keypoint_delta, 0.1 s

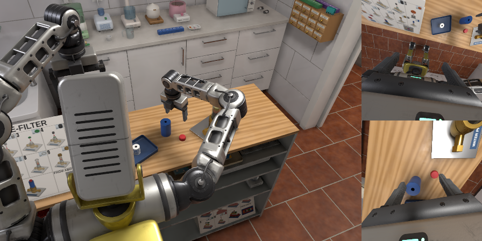R -14 810 903, 9 99 13, 83 0 -56, 85. L -272 467 616, 0 100 0, 94 0 35, 110. Base. Camera 931, 1 68 73, 100 -1 0

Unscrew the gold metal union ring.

R523500499549493534509494490 L500500500 B500500500
